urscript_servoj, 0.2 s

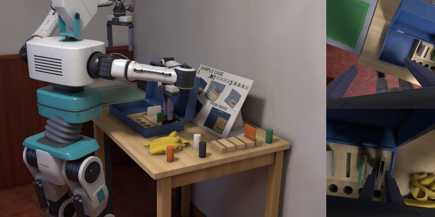R joints 75 71 -80 120 -96 89 -104, 379 -313 75, 0 0 -100, -45 -89 0, 22. L joints 131 11 -113 63 -49 98 -133, 503 75 357, 0 0 -100, 0 -100 0, 128. Torso joints 394. Base. Camera -1256 -1378 744, 79 53 -31, 56 -83 0
servoj([1.3090, 1.2342, -1.3938, 2.1029, -1.6839, 1.5511, -1.8106]) # right
rq_move(211) # right
servoj([2.2795, 0.1838, -1.9677, 1.0932, -0.8517, 1.7021, -2.3264]) # left
rq_move(0) # left
set_torso([0.394])
set_base([0.000, 0.000, 0.0000])

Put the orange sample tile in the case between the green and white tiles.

servoj([1.3828, 1.2372, -1.3315, 2.1076, -1.5957, 1.6518, -1.8064]) # right
